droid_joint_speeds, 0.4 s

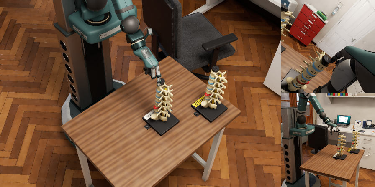R joints 10 6 137 -10 0, 525 -65 1025, 19 -3 -98, 97 -16 19, 55, tips 15 2 125, 13 100 124, 7 44 75. Torso joints 649. Base. Camera 1252 -777 2183, -47 42 -78, 66 75 0

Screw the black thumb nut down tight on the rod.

[-0.08, -0.06, 0.09, -0.03, 0.00, 0.51, 0.000, 0.000, 0.000, 0.001, -0.011, 0.000, 0.000, 0.000, 0.000, 0.000, -0.001, 0.000, 0.000]
